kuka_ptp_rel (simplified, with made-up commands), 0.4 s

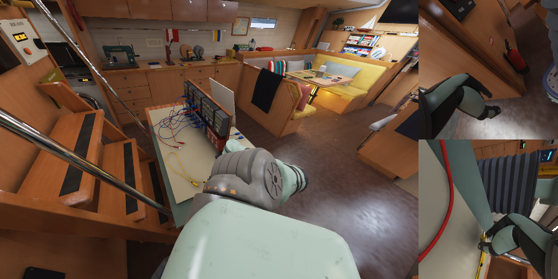R joints -41 38 30 96 141 -108 -129, 130 -459 855, 63 21 -74, -32 95 0, 2, tips 13 29 104, 13 50 106, 6 38 53. L joints -27 31 -25 74 5 2 18, 129 338 590, 0 0 -100, -99 17 0, 13, tips 13 -21 105, 13 -57 105, 5 -37 62. Torso joints 332. Base. Head -72 40. Camera 37 -82 1471, 20 -73 -66, -95 -30 4

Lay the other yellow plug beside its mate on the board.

R: PTP_REL {A1 0.95, A2 -0.36, A3 -0.53, A4 -1.67, A5 -0.64, A6 -0.22, A7 -0.97}
R: GRIP(0.0)
R: SET_middle({middle_x 0.1, middle_y 0.0, middle_z 2.7})
